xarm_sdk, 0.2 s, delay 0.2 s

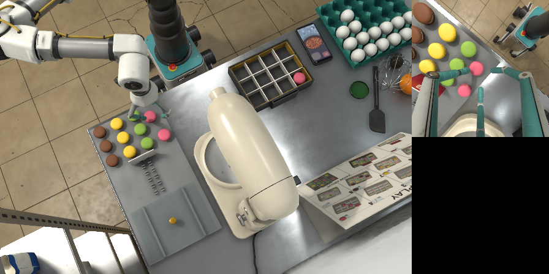R 493 -258 55, 0 0 -100, -11 99 0, 57, tips 0 -35 199, 30 17 199, -30 18 199. Base. Camera 966 -275 1189, -26 11 -96, 48 87 -3
arm.set_servo_cartesian([493.1, -257.9, 55.3, 179.8, -0.2, -173.5])
arm.set_gripper_position(275)
arm.move_thumb(0.0, -34.8, 199.3)
arm.move_index(30.1, 17.3, 199.0)
arm.move_middle(-29.7, 17.8, 199.1)
base.move(0.0, 0.0, 0.0)

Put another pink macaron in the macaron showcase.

arm.set_servo_cartesian([489.2, -258.5, 57.0, 180.0, -0.2, -192.3])
arm.move_thumb(0.0, -34.3, 199.4)
arm.move_index(29.6, 17.7, 199.0)
arm.move_middle(-29.5, 17.9, 199.2)
